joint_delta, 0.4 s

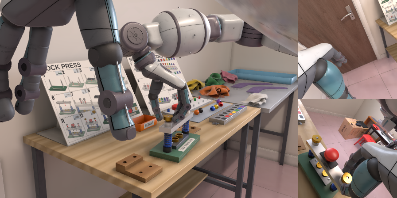R joints 142 25 -105 85 124 -114 -146, 713 -103 138, 1 1 -100, -90 -44 -1, 27, tips 21 33 153, 34 81 155, 9 80 155. L joints 132 85 -63 123 86 -88 37, 598 429 306, 0 0 -100, -100 0 0, 119, tips 22 14 152, 30 -130 154, 6 -130 154. Torso joints 268. Base. Camera 396 625 387, 45 -86 -24, -88 -47 2

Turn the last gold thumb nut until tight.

R534480461535438486344489t501508499i499495498m499495498 L501501501500501500499500 T499 B500500500
